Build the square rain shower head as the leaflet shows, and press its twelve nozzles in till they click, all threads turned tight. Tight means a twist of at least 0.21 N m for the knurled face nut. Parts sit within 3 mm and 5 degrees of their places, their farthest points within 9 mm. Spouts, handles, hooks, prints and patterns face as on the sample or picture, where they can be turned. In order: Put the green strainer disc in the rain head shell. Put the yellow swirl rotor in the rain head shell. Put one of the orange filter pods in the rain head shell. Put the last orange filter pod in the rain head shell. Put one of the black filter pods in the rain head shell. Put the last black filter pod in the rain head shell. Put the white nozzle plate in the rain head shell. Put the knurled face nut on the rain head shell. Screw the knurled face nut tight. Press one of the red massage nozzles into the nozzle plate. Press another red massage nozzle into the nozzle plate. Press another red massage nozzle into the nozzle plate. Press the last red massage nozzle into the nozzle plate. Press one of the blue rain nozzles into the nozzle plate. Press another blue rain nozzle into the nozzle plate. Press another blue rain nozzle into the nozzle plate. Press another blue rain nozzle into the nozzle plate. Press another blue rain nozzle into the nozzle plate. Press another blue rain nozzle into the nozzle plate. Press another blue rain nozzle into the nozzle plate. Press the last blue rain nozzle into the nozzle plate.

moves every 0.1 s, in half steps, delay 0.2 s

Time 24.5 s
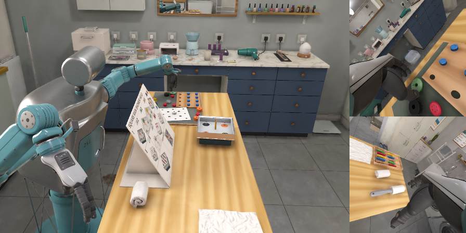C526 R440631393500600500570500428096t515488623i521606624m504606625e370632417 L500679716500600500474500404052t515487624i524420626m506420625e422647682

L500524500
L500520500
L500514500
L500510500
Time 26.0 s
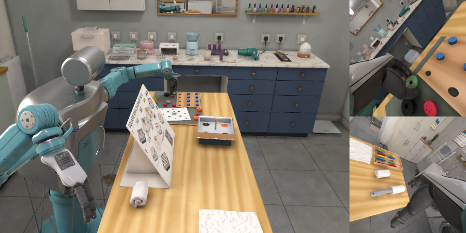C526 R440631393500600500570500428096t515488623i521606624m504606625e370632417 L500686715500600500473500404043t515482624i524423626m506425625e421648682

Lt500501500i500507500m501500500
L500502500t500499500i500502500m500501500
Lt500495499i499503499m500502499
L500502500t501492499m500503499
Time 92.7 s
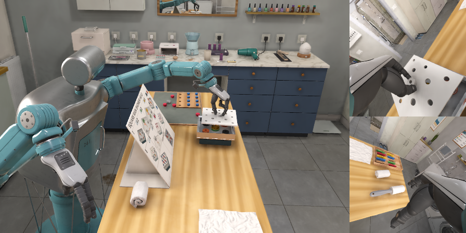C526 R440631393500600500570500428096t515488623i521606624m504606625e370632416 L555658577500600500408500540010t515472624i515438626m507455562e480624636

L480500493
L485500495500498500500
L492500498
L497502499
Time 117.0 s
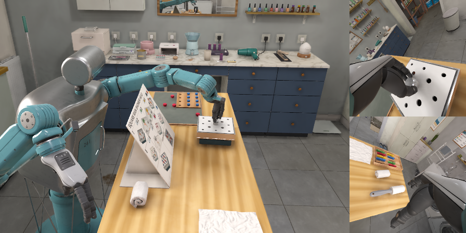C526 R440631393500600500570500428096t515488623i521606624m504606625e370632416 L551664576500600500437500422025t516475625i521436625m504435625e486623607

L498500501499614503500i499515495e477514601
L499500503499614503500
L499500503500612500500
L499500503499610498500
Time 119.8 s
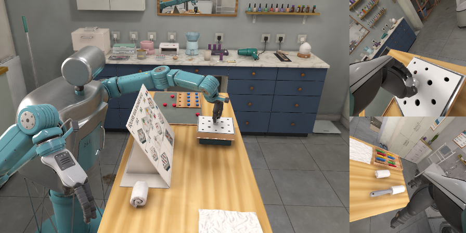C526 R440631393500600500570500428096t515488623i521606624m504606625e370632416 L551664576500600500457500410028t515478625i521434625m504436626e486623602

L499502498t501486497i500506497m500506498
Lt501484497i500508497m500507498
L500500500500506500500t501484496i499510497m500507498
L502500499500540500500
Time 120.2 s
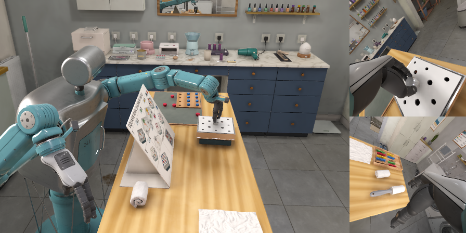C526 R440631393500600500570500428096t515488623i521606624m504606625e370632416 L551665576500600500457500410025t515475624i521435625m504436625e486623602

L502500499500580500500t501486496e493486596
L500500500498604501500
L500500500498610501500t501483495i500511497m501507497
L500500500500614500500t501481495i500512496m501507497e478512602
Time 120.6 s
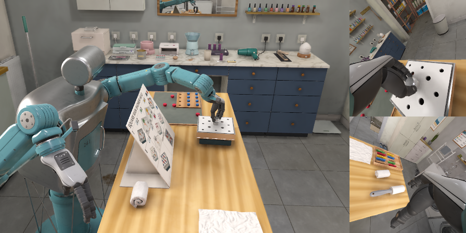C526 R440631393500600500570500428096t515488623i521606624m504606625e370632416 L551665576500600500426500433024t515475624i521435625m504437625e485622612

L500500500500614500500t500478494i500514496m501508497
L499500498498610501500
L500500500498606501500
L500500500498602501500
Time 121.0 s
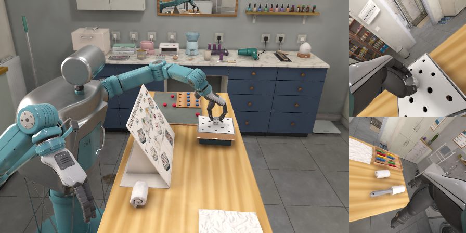C526 R440631393500600500570500428096t515488623i521606624m504606625e370632416 L551665576500600501400500508023t516474624i522435625m504437625e481624633

L500500500500600500500e503524501
L500500500499598498500
L500500500499594498500
L501500502500590500500t501482495i499511496m500507497
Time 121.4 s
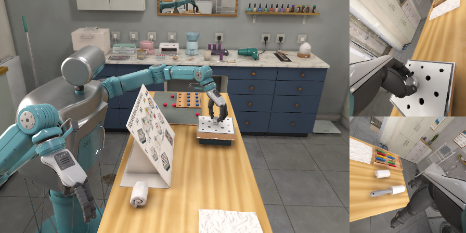C526 R440631393500600500570500428096t515488623i521606624m504606625e370632416 L551665576500600500432499573023t515474624i522436625m504437625e480630638

L500500500500562500500t500492498i499505499m500503499
Lt499500500i500499500m500499500
L501500502503476501500t499501500
L501500502503434501500t499501500i500498500m500498500e477490564
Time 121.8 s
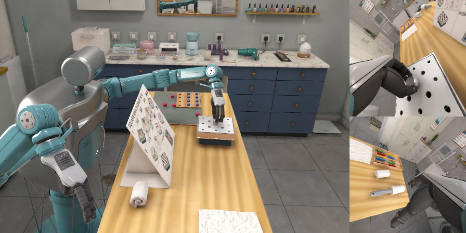C526 R440631393500600500570500428096t515488623i521606624m504606625e370632416 L551665576500600499478501598024t516475624i522435625m504437625e485633627

L501500502502410499500t500502500i500498500m500498500
L500500500500404500500t500504500i500496500m500495500
L499500498498402501500t500504500i500495500m500493500
L500500500498400501500t500502500i499496500
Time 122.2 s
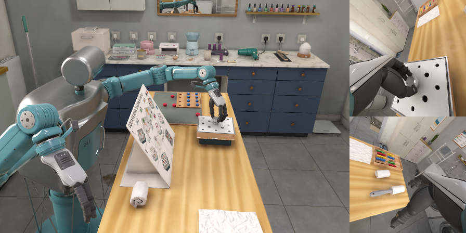C526 R440631393500600500570500428096t515488623i521606624m504606625e370632416 L551665576500600501435499576029t515477624i522432626m504434626e481631636

L500500500500396500500t500499500e502468478
L502500499499392498500t500499500
L502500499499388498500t500497500i500503500m500503500e519470429
L503500501500386500500t500494500i500506500m500506500
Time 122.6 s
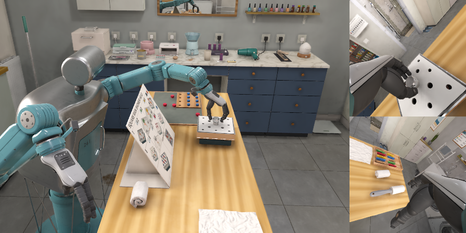C526 R440631393500600500570500428096t515488623i521606624m504606625e370632416 L551665576499600500401499513037t515479624i521428626m504427626e480625637

L501498502500386500500t500495500
L498500501501388502500t500501500i500506500m500506500e516492383
L500500500501392502500t501500500i500506500m500506500
L499500498500426500500i500506500m500506500
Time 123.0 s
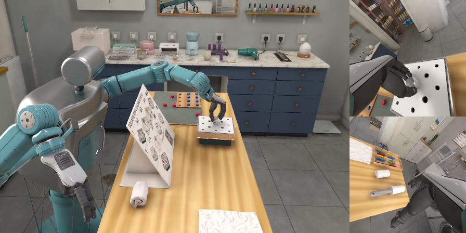C526 R440631393500600500570500428096t515488623i521606624m504606625e370632416 L551665576500600499423500436029t514477625i521433626m504433626e484621620

L496502498500472500500i500500499m500506500
L497502499501528502500t501492498i499505498m500503498
L499502498501574502500t501482496i499511496m500505497
L499502498500602500500t501475493i499517495m501507496
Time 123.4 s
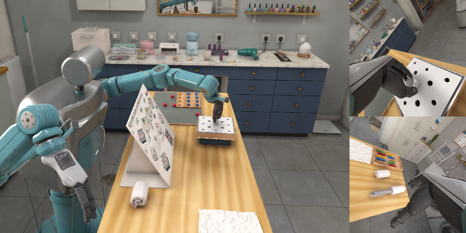C526 R440631393500600500570500428096t515488623i521606624m504606625e370632416 L551664577500600500454500411027t515478625i521436626m504437627e485622602

L499500498498610501500m501508496e482498614
L499500498498612501500t501476493
L497502499498614501500m500508497
L497500499498612501500e478524575
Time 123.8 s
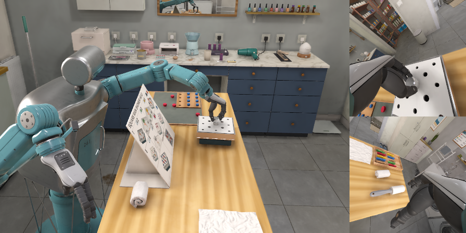C526 R440631393500600500570500428096t515488623i521606624m504606625e370632416 L551665576500600500407500464024t516476624i521436626m504437625e483621622

L497500499500608500500
L498500501500604500500
L499500503498600501500
L499500503498598501500
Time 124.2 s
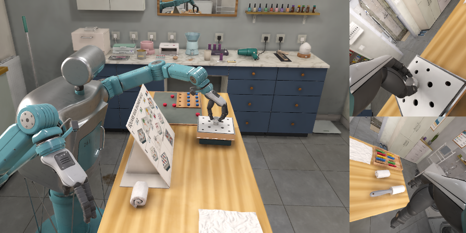C526 R440631393500600500570500428096t515488623i521606624m504606625e370632416 L551665576500600501409500542024t516475624i521436626m504437626e480625638

L501500502498596501500t500477493i499518493
L501500502500592500500t500479494i499517494
L501500502500568500500t500489498i499508498m500504499
L501500502500534500500t500499500i500499500m500499500
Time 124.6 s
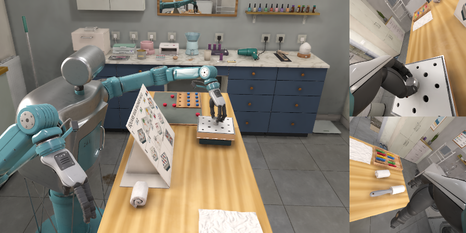C526 R440631393500600500570500428096t515488623i521606624m504606625e370632416 L551665576500600500458500591024t516475624i521436626m504437625e482632634

L502500503500486500500t500501500i500499500m500498500e496494516
L501502502500440500500t499501500i500498500m500498500
L501500502498412501500t499502500i500498500m500498500
L500500500498404501500t500503500i500498500m500497500
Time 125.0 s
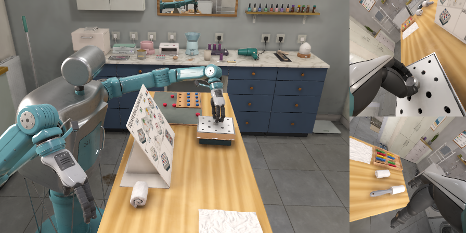C526 R440631393500600500570500428096t515488623i521606624m504606625e370632416 L551665576501600501467499595027t516477625i522433626m504435626e484632628

L500500500498402501500t500504500i500493500m500492500e483468526
L499500498498400501500t499501500i500494499
L500500500498398501500i500497499
L502500499500394500500
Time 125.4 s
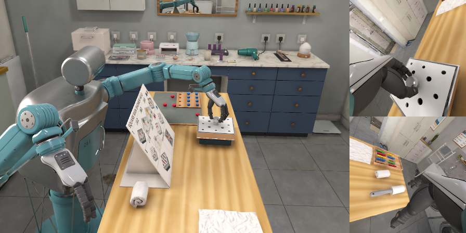C526 R440631393500600500570500428096t515488623i521606624m504606625e370632416 L551665576500600501414499552036t516480625i522429626m503430626e480628639

L502500499500388500500t500497500m501502500e519472432
L500498500499386498500t500493500i500504500m501506500
L501498502502386499500t500494500e520480397
L501500502500386500500t500498500i500504500m500506499
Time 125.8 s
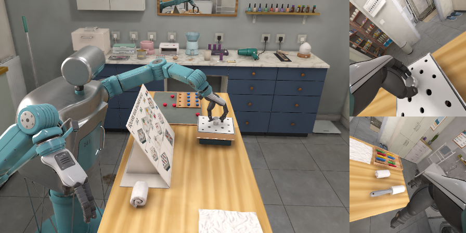C526 R440631393500600500570500428096t515488623i521606624m504606625e370632416 L551665576499600500403499476036t515478625i522427625m504428626e481622631

L500500500500388500500t500500499i500504500m500506499
L497502499501418502500i500504500m500506499
L497502499501462502500i500504500m500502500
Lt501500500i500505500m500499500
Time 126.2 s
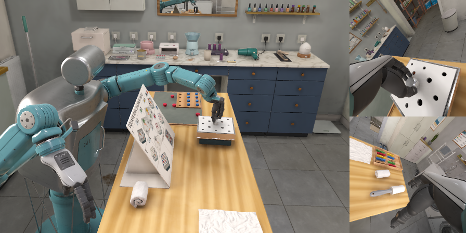C526 R440631393500600500570500428096t515488623i521606624m504606625e370632416 L551665576500600500449500414028t514477625i521433625m504435625e485621608

Lt501496499i499502499m500502499
Lt501487498i499506498m500505498
L501502497500510500500t501488498i499505498m500504499
L502500499500548500500t501488498i500507498m500504499
L502500499500586500500t501485496i500510497m500506498e493486601
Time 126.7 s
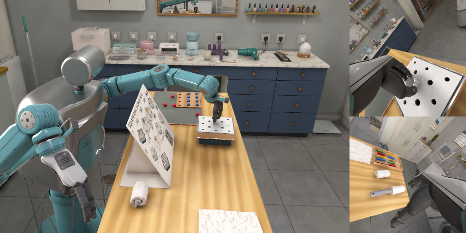C526 R440631393500600500570500428096t515488623i521606624m504606625e370632416 L551665576500600500457500410025t515476624i521435625m504436625e485622602

L500500500498606501500t501483496i500511497m500507498
L500500500498612501500t501480494i499512496m501507497e482500609
L500500500498614501500t501478494i499513496m501508497
L499500498500614500500
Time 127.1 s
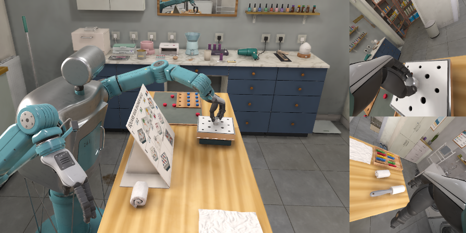C526 R440631393500600500570500428096t515488623i521606624m504606625e370632416 L551665576500600501418500443024t515475624i522435625m504437625e484620619

L500500500500610500500e483526563
L500500500498606501500
L500500500497602499500
L500500500497600499500
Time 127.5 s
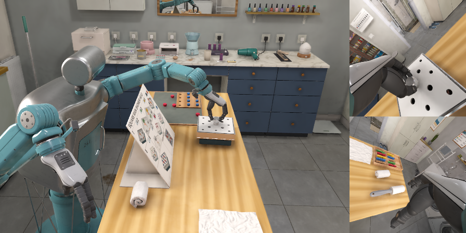C526 R440631393500600500570500428096t515488623i521606624m504606625e370632416 L551665576500600501402499522023t515474624i522435625m504437625e480624636

L500500500500596500500
L500500500500594500500
L501500502500586500500t500484496i499510497m500506498
L500500500499556498500t500495499i500503499m500502499
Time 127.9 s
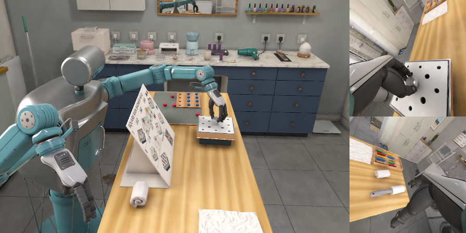C526 R440631393500600500570500428096t515488623i521606624m504606625e370632416 L551665576500600500441500581023t515474624i522435625m504437625e481631636

L500500500502516499500t500501500i500499500m500499500
L501500502503466501500m500498500
L501500502503426501500t499501500i500498500m500498500
L501500502500408500500t500502500i500498500m500497500
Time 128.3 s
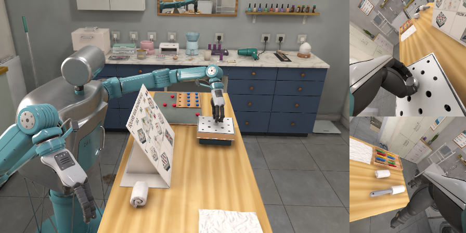C526 R440631393500600500570500428096t515488623i521606624m504606625e370632416 L551665576500600499478501597025t516476624i522434625m504436625e485632627

L500500500499404498500t500505500i500496500m500494500
L499500498500402500500t500504500i499495500m500493500
L499500498498398501500t500501500i499496500m500495500
L502500499497396499500e507466471
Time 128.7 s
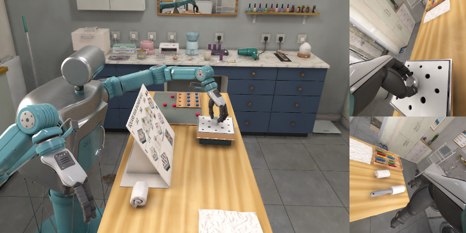C526 R440631393500600500570500428096t515488623i521606624m504606625e370632416 L551665576500600501426499568031t515478624i522431625m504432625e480630638

L503500501499392498500
L501498502500388500500t500496500i500503500m500504500
L501500502500386500500t500494500i500505500m500505500
L502500499500386500500m500505500e519484392
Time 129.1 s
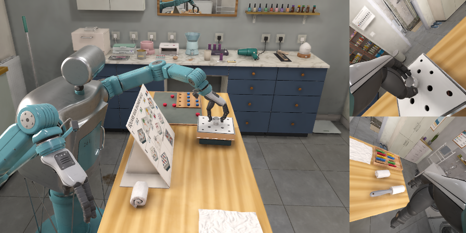C526 R440631393500600500570500428096t515488623i521606624m504606625e370632416 L551665576500600500400500499037t515479624i521427625m504427625e481624633

L500502500501388502500t499500500i500505500m500505500
L500500500501396502500t501500500i500505500m500505500
L497502499500434500500i500505500m500505500
L497502499500484500500i500505500m500505500
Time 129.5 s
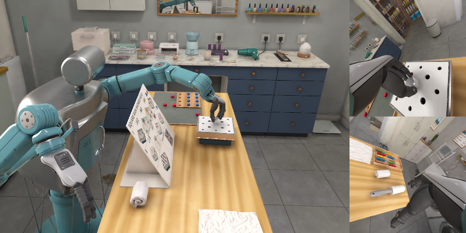C526 R440631393500600500570500428096t515488623i521606624m504606625e370632416 L551665576500600500433500426029t514477625i521432625m504433625e485622612

L499502498500540500500t501493499i500503499m500502499
L499502498501580502500t501484496i499508497m500504497
L499502498500602500500t501476493i499513495m501506496e486492614
L499500498498610501500t501476493i499515495m501508497
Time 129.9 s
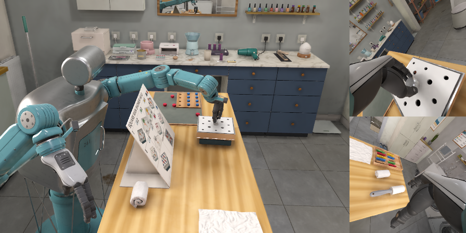C526 R440631393500600500570500428096t515488623i521606624m504606625e370632416 L551665576500600500446500416026t516478625i521436626m504436626e486623607

L498500501498614501500
L500500500500614500500t500477493e478520586
L498500501500610500500
L498500501498606501500
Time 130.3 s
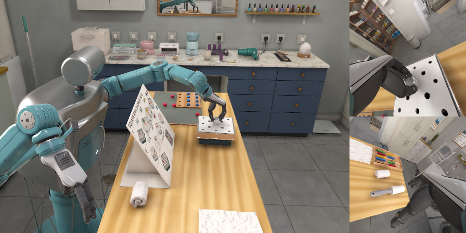C526 R440631393500600500570500428096t515488623i521606624m504606625e370632416 L551665576500600500403500478024t516475624i521436625m504436625e482623629

L501500502498604501500
L501500502498600501500
L501500502498598501500
L501500502499594498500
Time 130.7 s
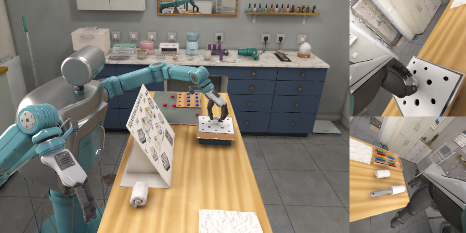C526 R440631393500600500570500428096t515488623i521606624m504606625e370632416 L551665575500600501415499553024t516475624i521435625m504436625e480629639

L502500503499590498500t500481495i500513496m500507498
L501500502498562501500t500492498i500506498m500503499
L503500501t499500500i499500500m500499500
L504500502500476500500t499501500i499499500e492492526
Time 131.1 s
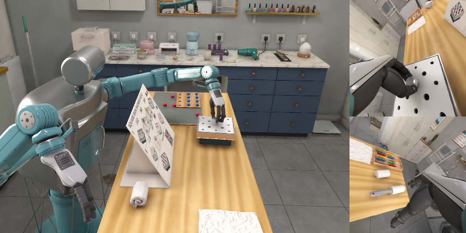C526 R440631393500600500570500428096t515488623i521606624m504606625e370632416 L550665576501600501468500595024t517475624i521435625m504436625e484633630

L503500501500434500500t499501500i500498500m500498500
L501500502500410500500t499501500i500498500m500497500
L500500500498402501500t500504500i500496500m500495500
L500500500498400501500i500495500m500494500e485468522
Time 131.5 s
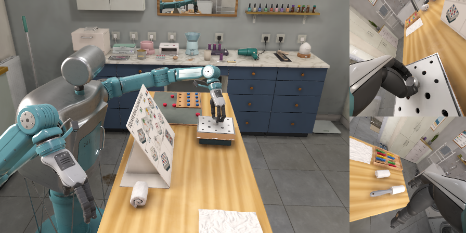C526 R440631393500600500570500428096t515488623i521606624m504606625e370632416 L551665576500600501458500591028t516477624i521433626m504435626e483632633

L500500500498400501500t499502500
L500500500500398500500t499500500
L502500499500392500500t499499500
L502498499499388498500t500496500i500503500m500503500e519470429
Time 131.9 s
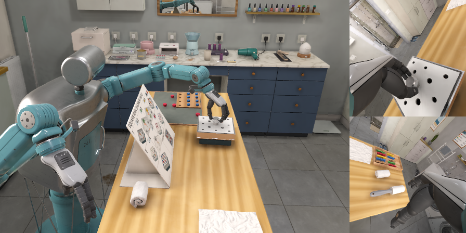C526 R440631393500600500570500428096t515488623i521606624m504606625e370632416 L551665576499600501408499540037t516480624i521428626m504429626e479627638

L503500501499386498500t500494500i500506500m500506500
L501500502500386500500
L500500500501386502500t499500500i500506500m500506500
L499500498501392502500i500506500m500506500e508502373
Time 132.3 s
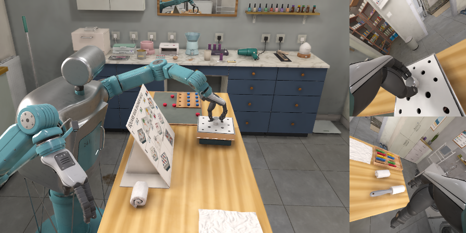C526 R440631393500600500570500428096t515488623i521606624m504606625e370632416 L551665576500600500407500463032t515477625i521430626m504430626e483621625

L497500499500426500500t501500500i500506500m500506500
L497502499500468500500t501496499i500502499m500502499
Lt502487497i500507497m500504497
L496502498t502478495i499512496m500506497
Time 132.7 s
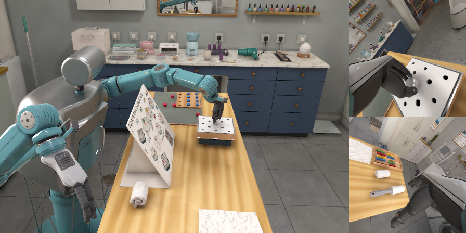C526 R440631393500600500570500428096t515488623i521606624m504606625e370632416 L551665576500600500455500411027t514478625i521436626m504436626e485621603

Lt502475493i499515495m500508497
Lt502477493i499516495
L500500500500518500500i499517494m501509496
L500500500500558500500
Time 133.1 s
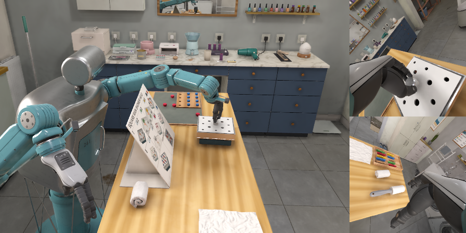C526 R440631393500600500570500428096t515488623i521606624m504606625e370632416 L551665576500600500457500410023t515474624i521436625m504436625e485622602

L500500500498592501500t501478493
L500500500499608503500
L499500498501612502500e479508609
L499500498498614501500
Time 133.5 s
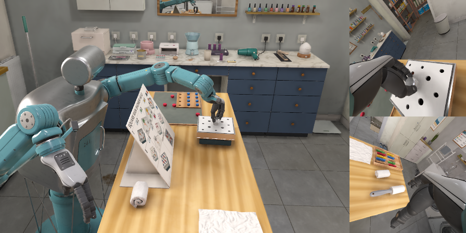C526 R440631393500600500570500428096t515488623i521606624m504606625e370632416 L551665576500600500428500431023t516475624i522437625m504437625e485621615

L498500501498612501500e478520582
L498500501498608501500
L498500501498606501500
L501500502498602501500
